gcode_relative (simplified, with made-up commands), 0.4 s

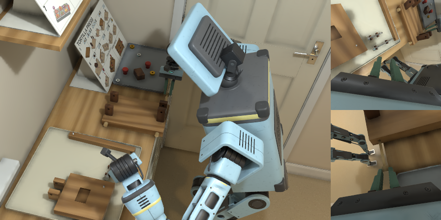R 338 -311 27, 0 48 -88, 100 0 -1, 16. L 401 286 167, 7 -60 -80, -64 -65 42, 25. Base. Camera 226 1167 1380, 5 -71 -71, -98 -18 10

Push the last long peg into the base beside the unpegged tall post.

T1 G91 G1 X-0.1 Y4.8 Z0.5 A0.0 B0.0 C0.0 S0.0
